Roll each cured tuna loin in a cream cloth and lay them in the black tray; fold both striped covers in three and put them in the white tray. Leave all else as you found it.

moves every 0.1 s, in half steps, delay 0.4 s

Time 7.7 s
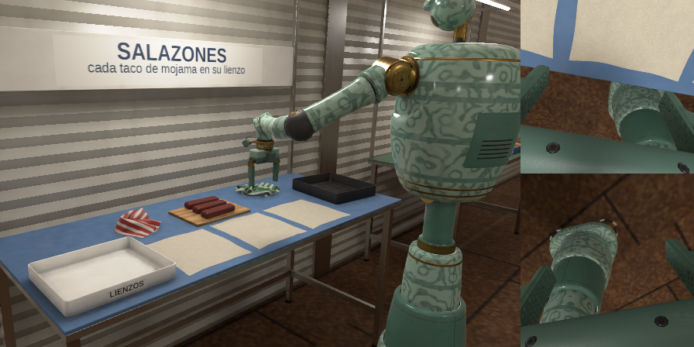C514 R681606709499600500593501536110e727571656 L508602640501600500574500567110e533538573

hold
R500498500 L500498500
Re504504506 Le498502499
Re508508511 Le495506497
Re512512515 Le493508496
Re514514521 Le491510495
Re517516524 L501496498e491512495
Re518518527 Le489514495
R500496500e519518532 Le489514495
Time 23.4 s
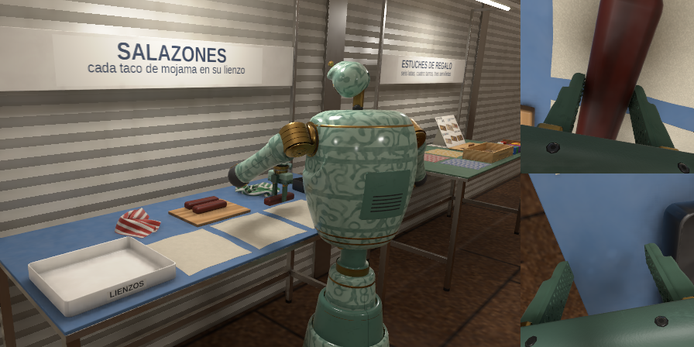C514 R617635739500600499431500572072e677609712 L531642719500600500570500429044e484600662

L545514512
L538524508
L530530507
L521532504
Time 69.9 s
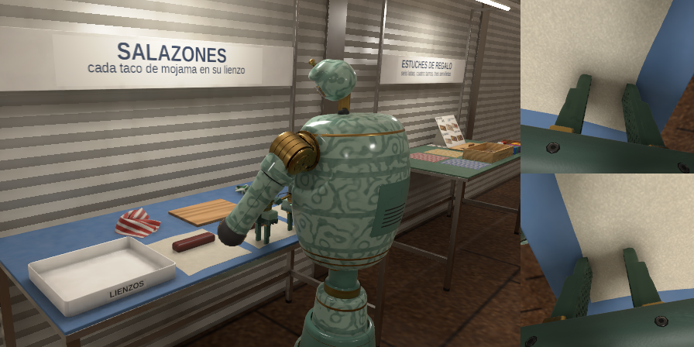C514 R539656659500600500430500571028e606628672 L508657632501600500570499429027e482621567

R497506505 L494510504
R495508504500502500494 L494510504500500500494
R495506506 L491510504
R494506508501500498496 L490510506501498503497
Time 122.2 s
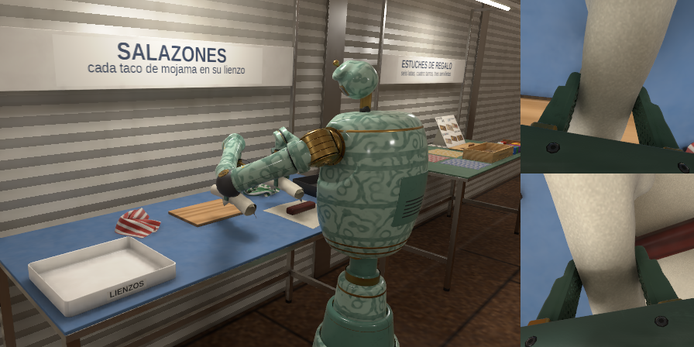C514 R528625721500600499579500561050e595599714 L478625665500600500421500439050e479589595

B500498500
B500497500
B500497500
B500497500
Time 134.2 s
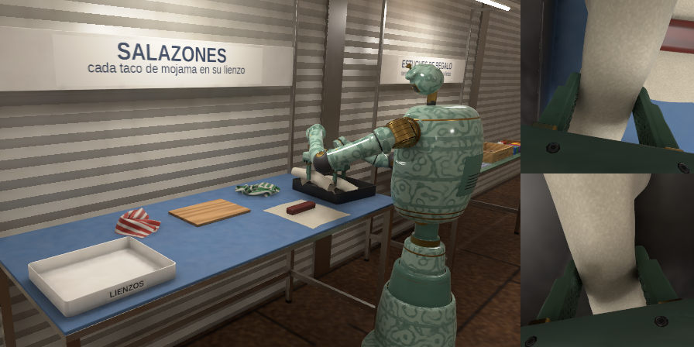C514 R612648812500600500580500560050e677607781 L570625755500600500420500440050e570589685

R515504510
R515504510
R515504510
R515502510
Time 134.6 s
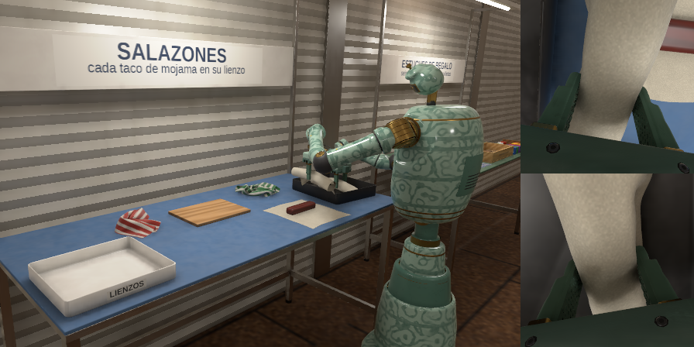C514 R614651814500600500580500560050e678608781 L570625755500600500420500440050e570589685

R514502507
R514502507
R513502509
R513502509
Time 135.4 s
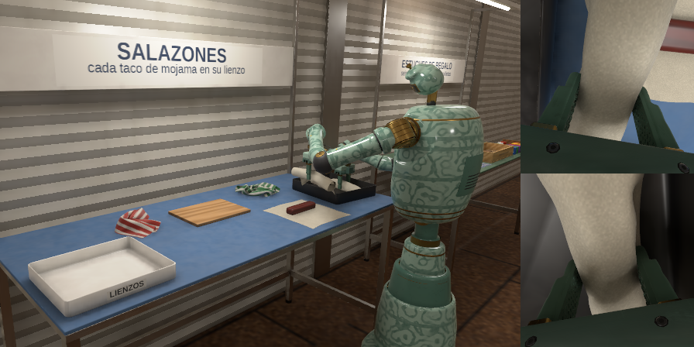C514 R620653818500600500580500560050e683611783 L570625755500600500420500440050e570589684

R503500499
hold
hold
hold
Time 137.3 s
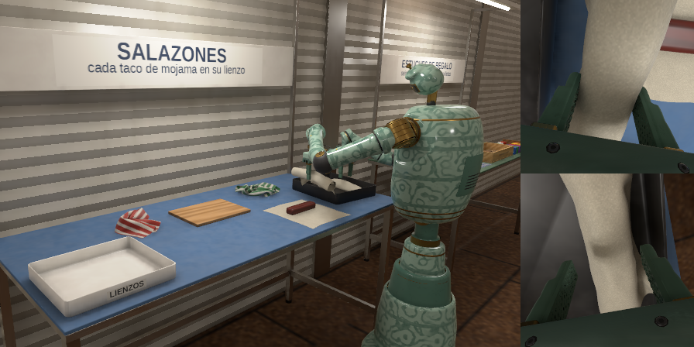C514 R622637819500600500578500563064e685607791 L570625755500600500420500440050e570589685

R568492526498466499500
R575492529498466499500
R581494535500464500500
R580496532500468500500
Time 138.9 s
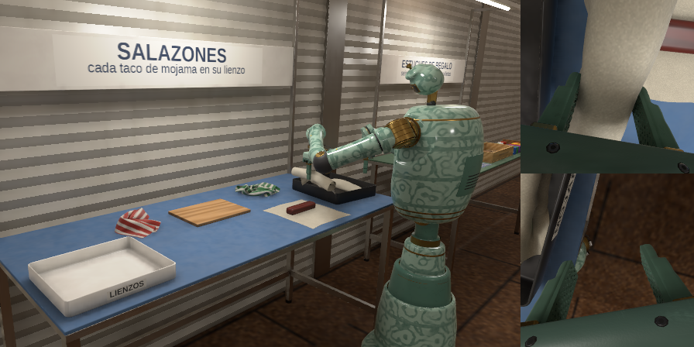C514 R651633831500600500527500596064e715606809 L570625755500600500420500440050e570590685

L544498581
L539498572
L538496567e540500568
L537498564
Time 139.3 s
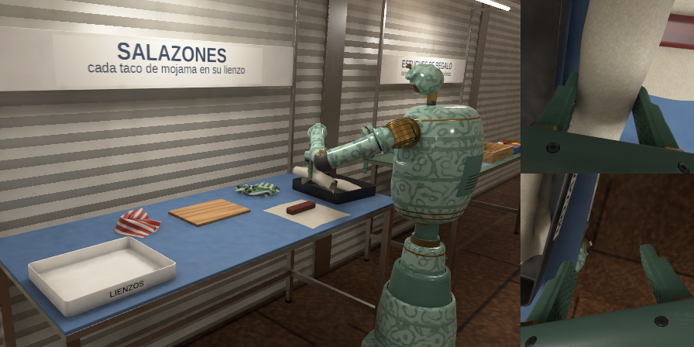C514 R651633831500600500527500596064e715606809 L574625762500600500420500440050e572589692

L533498558
L530498551
L529498544
R501498498 L526498538
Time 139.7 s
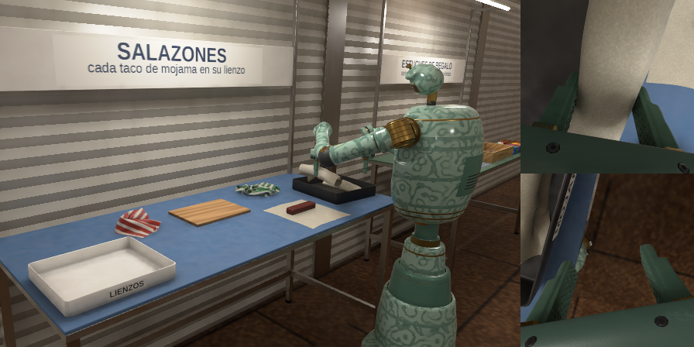C514 R651633831500600500527500596064e715606809 L583625778500600500420500440050e580588708

L521498533
L520500526
L517502520500502500500
L515512514
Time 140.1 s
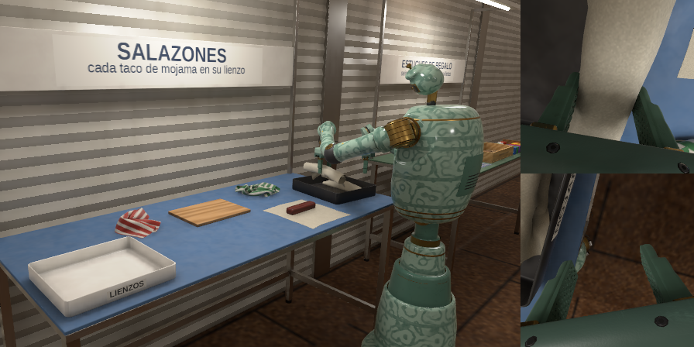C514 R651633831500600500527500596064e715606809 L590626790500600500420500440050e588587719

L512524511
L511538505
L508546502
L504546500
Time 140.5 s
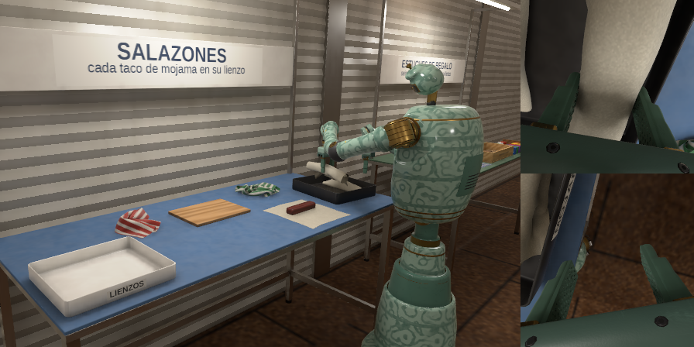C514 R651633831500600500527500596064e715606809 L594627796500600500420500440050e593585725

L500544500
L500540500
L501536498
L503530499
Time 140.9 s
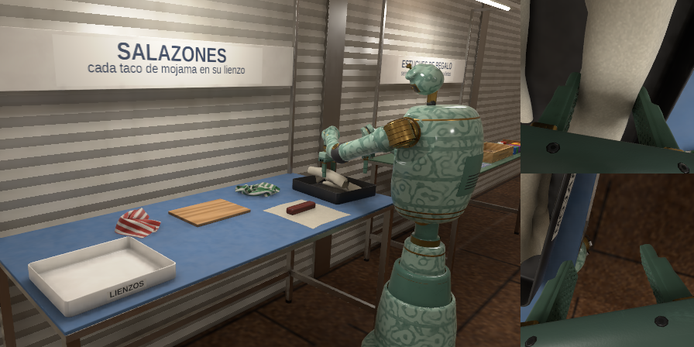C514 R651633831500600500527500596064e715606809 L596634797500600500420500441050e596588726

L502522501
L504518502
L505514503
L507512504
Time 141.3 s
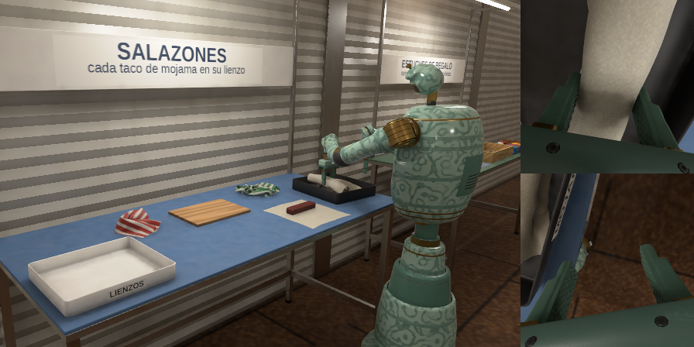C514 R651633831500600500527500596064e715606809 L596644797500600500420500441050e598592725

L509510505
L509508505
L512506508
L513504509
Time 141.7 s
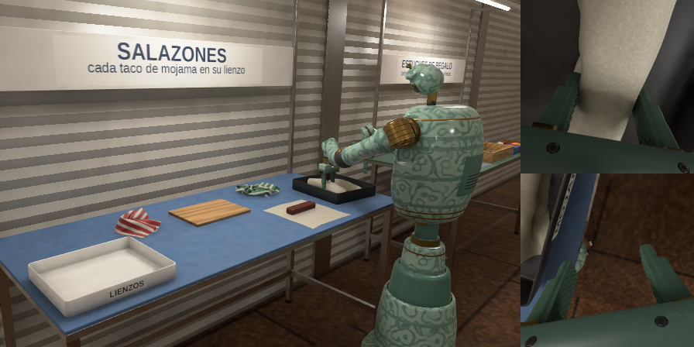C514 R651633831500600500527500596064e715606809 L597649798500600500420500441050e600593726

L515502510
L517502511
L516502513
L516502513
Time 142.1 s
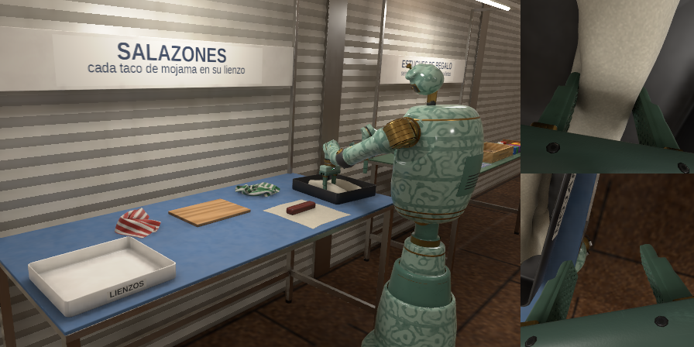C514 R651633831500600500527500596064e715606809 L599651799500600500420500441050e602593727

L519502512502500501500
L515502510
L513502509
L512502508
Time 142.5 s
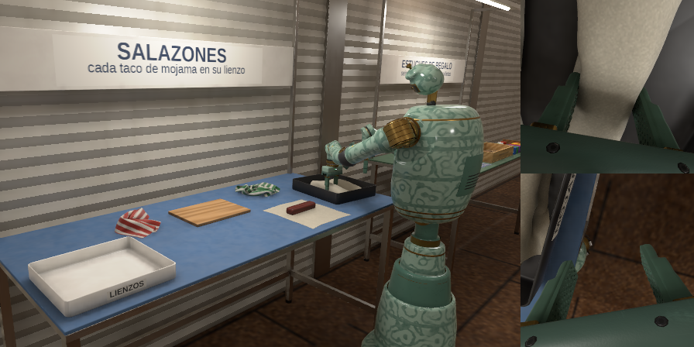C514 R651633831500600500527500596064e715606809 L602653802500600500420500441050e605592730

L513502509
L513500509
L510500507
L506500505
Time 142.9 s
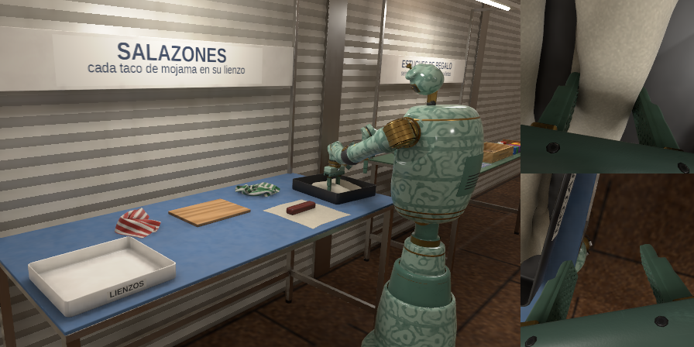C514 R651633831500600500527500596064e715606809 L605654804500600500420500441050e609590732

hold
hold
hold
L501500498500500500512
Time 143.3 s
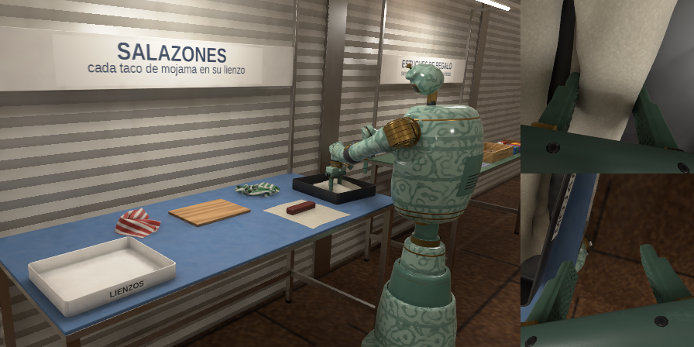C514 R651633831500600500527500596064e715606809 L608654806500600500420500441050e612589734

L501498498
hold
hold
hold
hold
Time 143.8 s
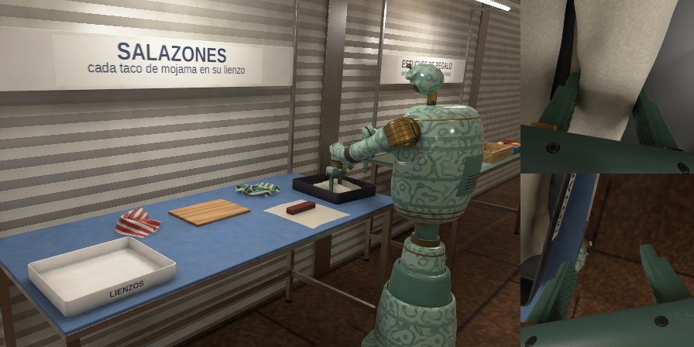C514 R651633831500600500527500596064e715606809 L608654806500600500420500441051e612589735

hold
R496500500500490500497e502494505 L499474497
R493500501500482500500 L502450496
R491498500500478500496 L502444496
R489498499500476500500 L502448496
R489498499500476500500 L500456496
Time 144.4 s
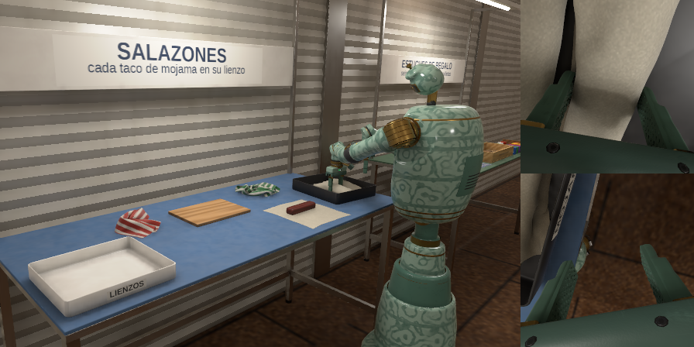C514 R651633831500600500526500597064e715606809 L608654806500600500420500441062e612589734

R489498499500478500496 L500468496500498500497
R487498498499480502500 L500478496500484500497
R487500495499482502500 L498486495500470500500
R487500495502482501500 L495492493498464499500
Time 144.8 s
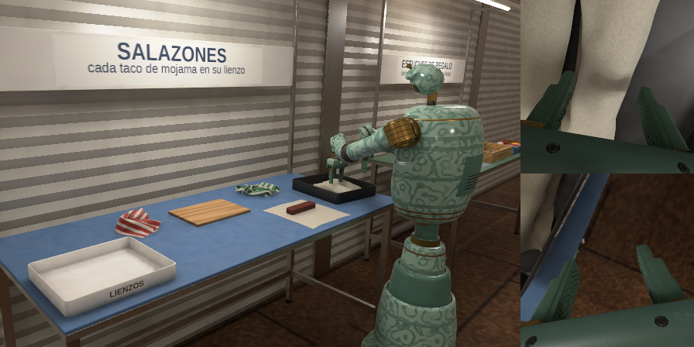C514 R649633831500600500509500600058e714605811 L608642806500600500420500441062e608588733

R485498494502482501497 L496492491498462499497
R485498494500484500500 L492492489500462500500
R486500493500484500500 L491492486500462500500
R484500492500484500500 L489492486500462500500
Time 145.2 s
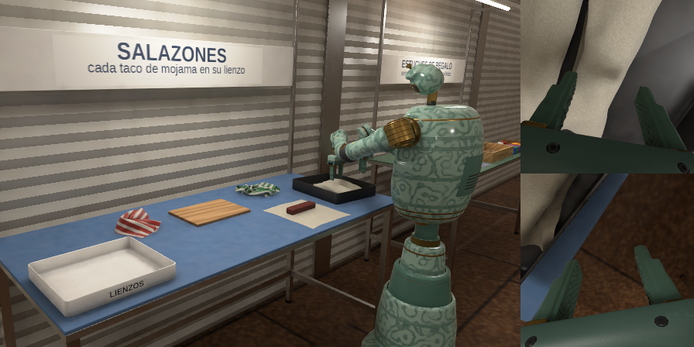C514 R646633831500600500494500600054e711604811 L608638805500600500429500429059e606588732

R482498491500482500500 L488494485500462500496
R482498491500482500500 L487494482500464500500
R481500488500484500496 L485494481500464500500
R480500487500482500500e480504490 L481494479500462500500
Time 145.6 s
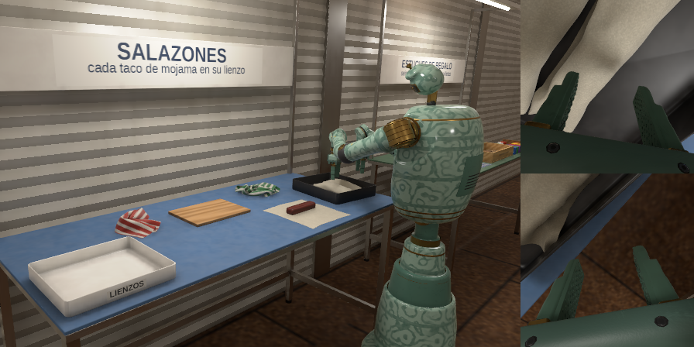C514 R643633829500600500481500598051e709603810 L606636802500600500452500412056e604589731

R481500488500482500500e480504487 L480496478500462500496
R480500487500484500500e479502489 L479496476500462500500
R480498487500484500497e480500490 L477496475500462500500
R477498484500482500500e479500489 L476496472500462500500
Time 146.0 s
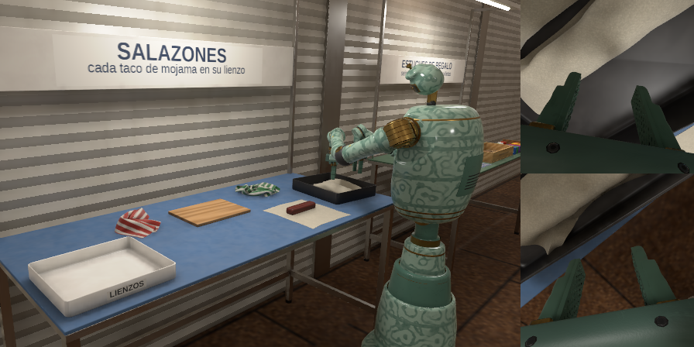C514 R639633827500600500469500595047e705603810 L603635799500600500479500402052e601590728

R476498485502482501500 L476496472500464500496
R477500484500482500500 L474496471500464500500
R477500484500484500497 L471496469500462500500
R475500483500484500500 L469498468498462499500
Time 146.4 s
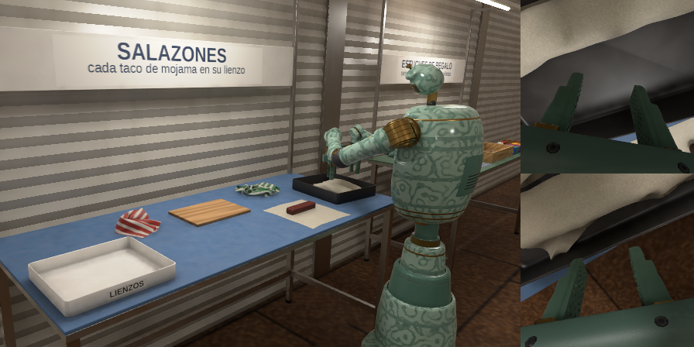C514 R634633825500600500457500590044e701603807 L598634794500600500507500400048e596592723

R473500482500482500500e474504480 L470498467498462499496
R472500479499482502500e472504479 L468498466500462500500
R472500479499484502500 L466498465500464500500
R472498479502484501500 L465498464500464500500
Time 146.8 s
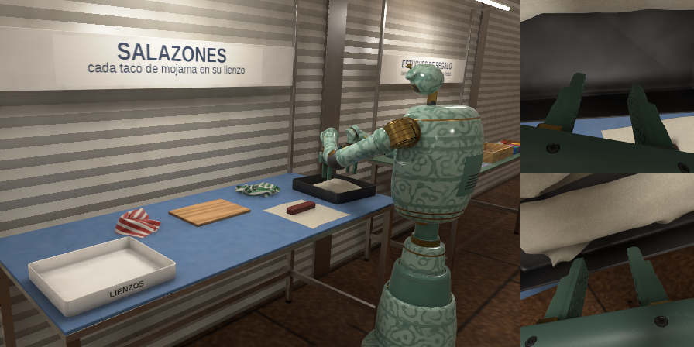C514 R629633821500600500445500584041e696602805 L591634788499600500535500406044e590593717

R474500480502484501497 L468498466500466500500
R484500487500490500500 L480500478500478500500
L493500492
hold
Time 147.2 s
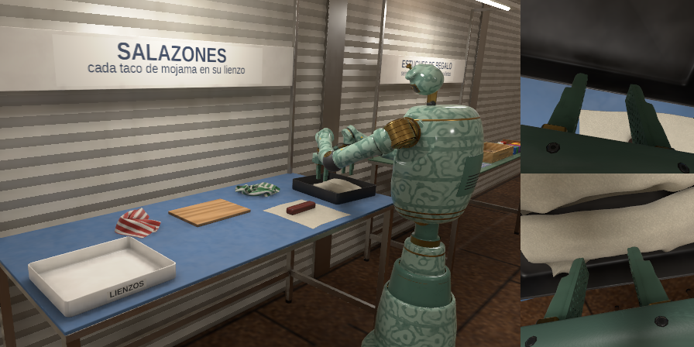C514 R623633817500600499435500576041e690602802 L584634780500600500560500420040e585593710

hold
hold
hold
B500502500
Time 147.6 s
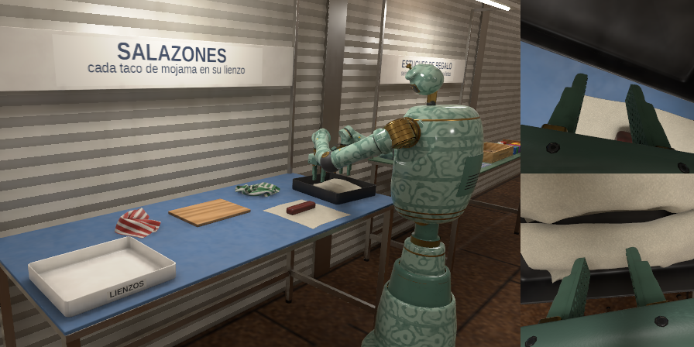C514 R620633815500600500430500572038e687601800 L580634777500600500570500429040e581593706

B500508500
B500516500
B500525500
B499533500
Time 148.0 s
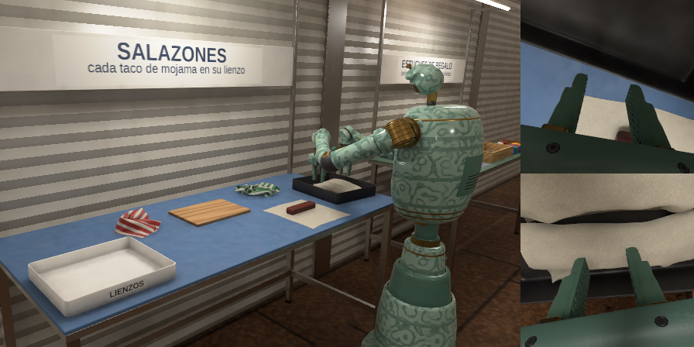C514 R620633815500600500430500572038e687602800 L580634777500600500570500428040e581593706

B499540500
B499547500
B499551500
B499554501
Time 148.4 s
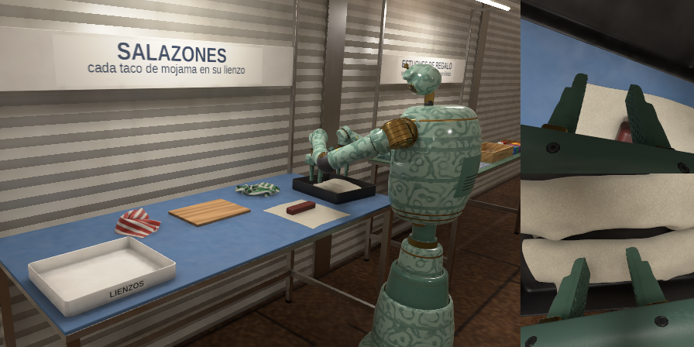C514 R614633810500600500430500572038e683602796 L575634771500600500570500428040e577593701

B499557501
B499558500
B499557500
B499556500
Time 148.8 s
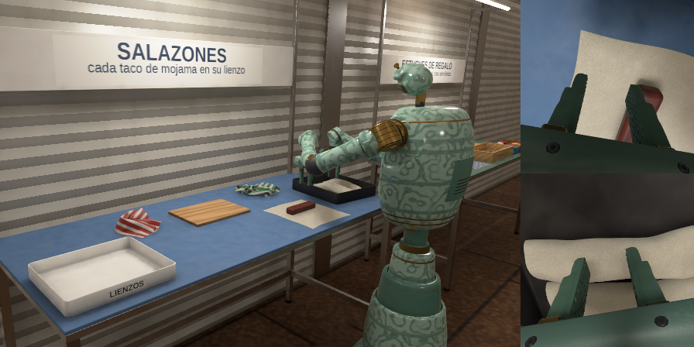C514 R599633795500600500430500572038e669602782 L560634757500600500570500428040e563593688

B499553500
B499548501
B499542501
B500535500
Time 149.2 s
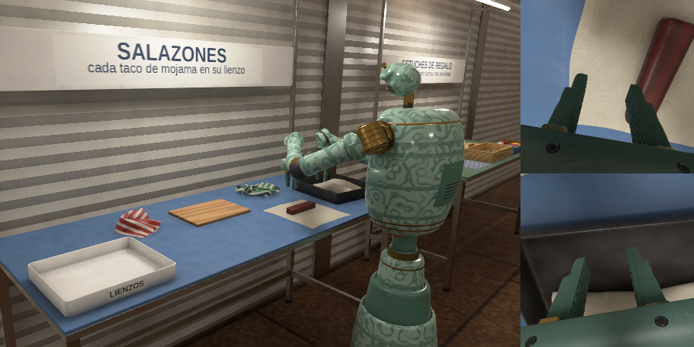C514 R581633778500600500430500572038e651602765 L542634739500600500570500428040e545593671

B500528500
B500519500
B500511500
L504498502500500500500
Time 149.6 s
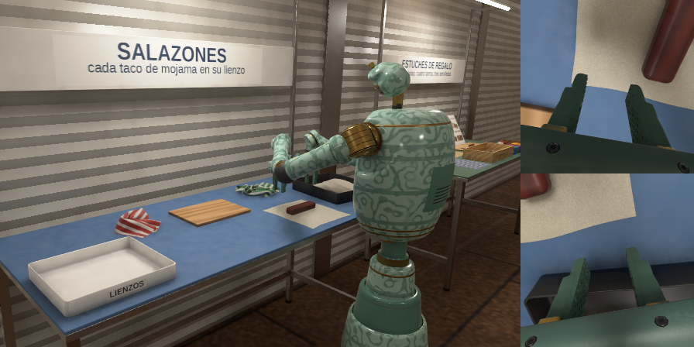C514 R566633764500600500430500572038e635602750 L527634725500600500570500429040e530593656

hold
hold
hold
hold
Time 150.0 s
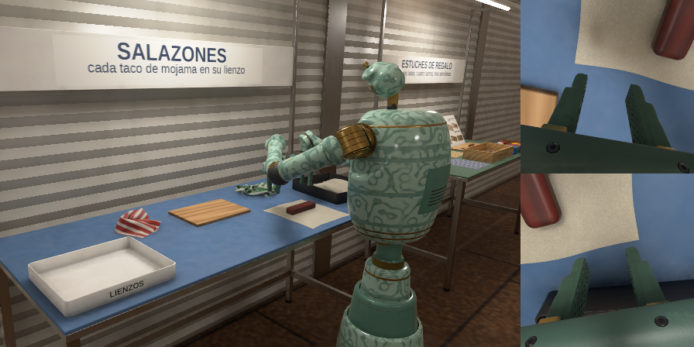C514 R561633759500600500430500572038e629602744 L522634720500600500570500429040e523593650

R484530496e482516469 L502532514
R469562495e463526436 L502564530
R468572493e460524430 L502574535
R472564493 L501566532502500501500
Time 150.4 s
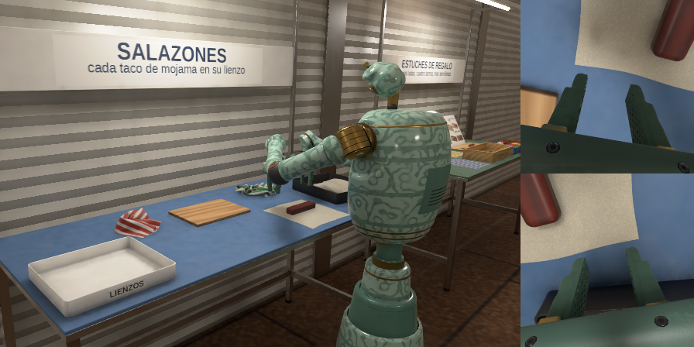C514 R561633759500600500430500572038e629602744 L522634721500600500570500429040e523593650

R480552494 L502552521
R487540495504500502500 L502540514
R492530498 L501532507
R498522499 L499524502
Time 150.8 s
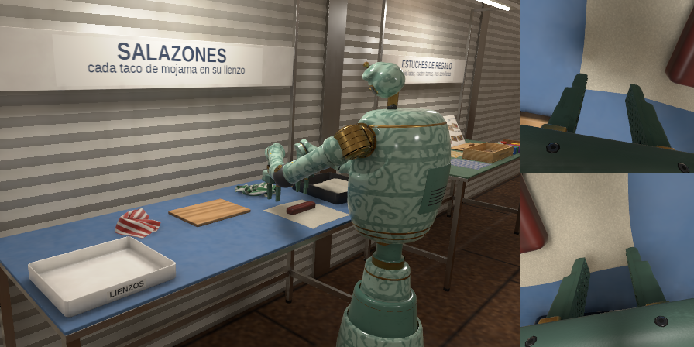C514 R555645758500600499430501572038e623605734 L522646726501600499570499429040e529597654

R501518498 L500518500
R501516498 L502514501
R500510500 L500510500
R500508500 L501506498502500501497
